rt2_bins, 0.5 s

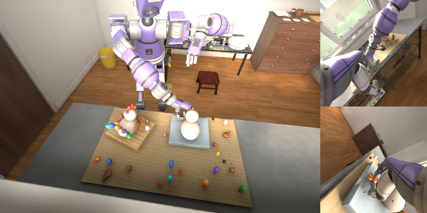R 650 184 41, 43 19 -88, 1 98 21, 6, tips 18 31 106, 19 59 108, 7 44 68, -10 41 60. L 398 229 228, 0 0 -100, -88 48 0, 26, tips 17 -18 106, 16 -75 108, 6 -43 74, -10 -40 66. Base. Camera 1204 -1 728, -69 5 -72, 7 100 0

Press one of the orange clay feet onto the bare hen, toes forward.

0 130 129 125 133 148 139 248 128 128 128 128 128 128 128 128 128 128 128 128 128 128 128 128 128 128 185 128 128 128 128 128 128 128 128 128 128 128 128 128 128 128
